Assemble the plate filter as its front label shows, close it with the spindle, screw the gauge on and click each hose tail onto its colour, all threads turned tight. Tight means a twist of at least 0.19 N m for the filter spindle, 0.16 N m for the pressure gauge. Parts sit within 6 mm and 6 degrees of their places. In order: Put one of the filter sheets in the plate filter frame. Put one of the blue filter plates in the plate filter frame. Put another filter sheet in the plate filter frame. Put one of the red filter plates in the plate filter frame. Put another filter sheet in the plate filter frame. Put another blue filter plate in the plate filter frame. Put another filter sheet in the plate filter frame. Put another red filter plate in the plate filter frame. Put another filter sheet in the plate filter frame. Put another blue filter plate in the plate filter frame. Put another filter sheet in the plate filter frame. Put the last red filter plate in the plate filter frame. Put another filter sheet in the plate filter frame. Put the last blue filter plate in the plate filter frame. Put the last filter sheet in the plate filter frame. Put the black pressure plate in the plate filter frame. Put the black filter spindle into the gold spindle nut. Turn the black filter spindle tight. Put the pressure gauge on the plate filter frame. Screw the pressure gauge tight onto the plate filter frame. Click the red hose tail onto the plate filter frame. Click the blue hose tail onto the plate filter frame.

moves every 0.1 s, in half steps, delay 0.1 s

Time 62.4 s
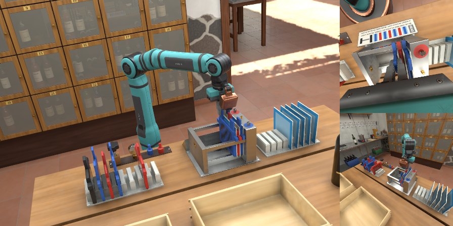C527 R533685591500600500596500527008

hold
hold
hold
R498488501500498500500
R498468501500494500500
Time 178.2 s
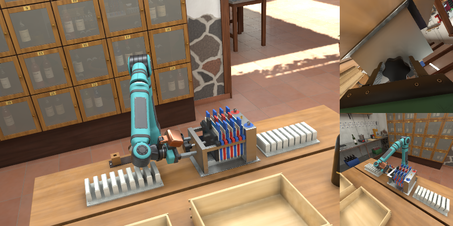C527 R498707567594513530475469592066

R500498500454500488500
hold
hold
hold
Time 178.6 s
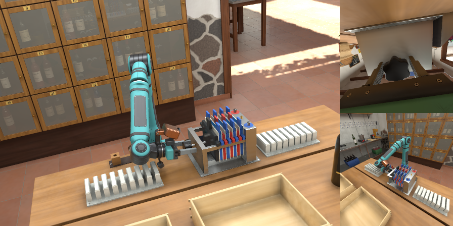C527 R498707566596514524474509596066

R501498502506500502460
R501500504515498504460
R500500506546498512460
R500498506579498521490
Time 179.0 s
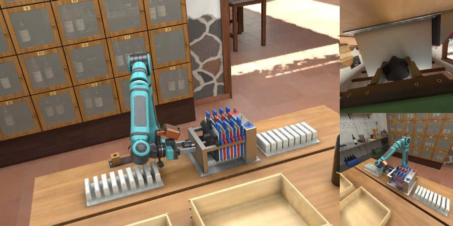C527 R498707567596514525474503597050

R500498506604498528490
R500498506612498530490
R500496506614500530500
R500496506614500530500
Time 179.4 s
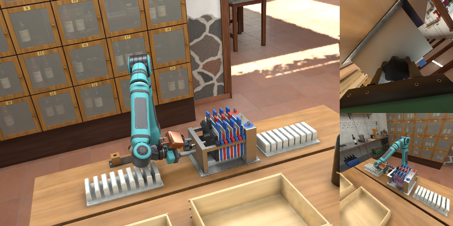C527 R498707567594512532477451584050

R500494506614500530500
R500494506606500528500
R501496504574500519500
R501496504537500509500
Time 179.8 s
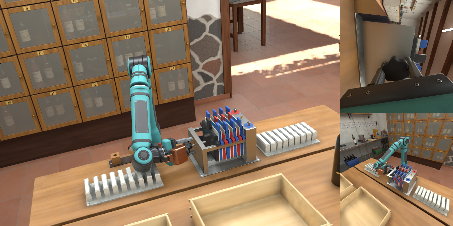C527 R498706568592505539492406532050

hold
hold
hold
R500498502500500500500
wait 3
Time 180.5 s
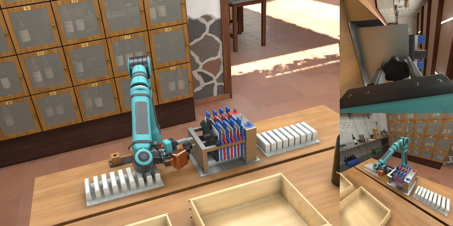C527 R498706568592503539496401516050

R500498502494500499516
R499498504484500496500
R499500504448500485500
R500500502410500474500
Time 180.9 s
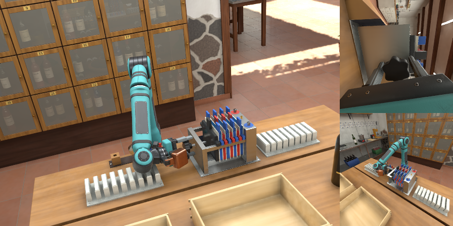C527 R498706568592504539495402521066

R500502500380500468500
R501502498373500465500
R501502498371500465500
R501500496373498466500
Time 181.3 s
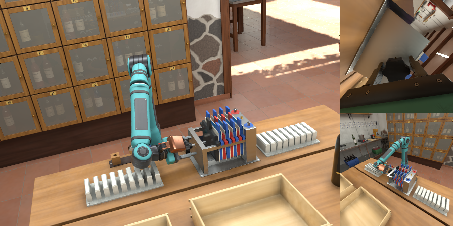C527 R498707568593511534479442579066

R501500496373500465500
R501498496373500465500
R501498498371500465500
R501496498378500467500
